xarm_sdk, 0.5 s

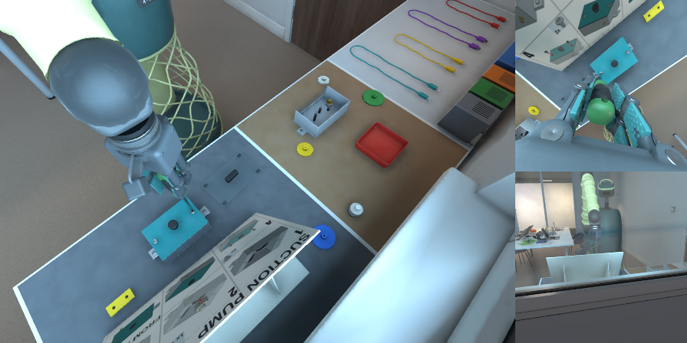R 711 -388 223, 0 0 -100, -91 -41 0, 31. Camera 960 -454 645, -28 37 -89, 80 60 -1
arm.set_servo_cartesian([710.8, -387.6, 222.9, 180.0, 0.0, -66.0])
arm.set_gripper_position(233)

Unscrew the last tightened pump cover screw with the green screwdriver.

arm.set_servo_cartesian([711.4, -387.2, 222.0, 180.0, -0.2, -129.7])
arm.set_gripper_position(162)
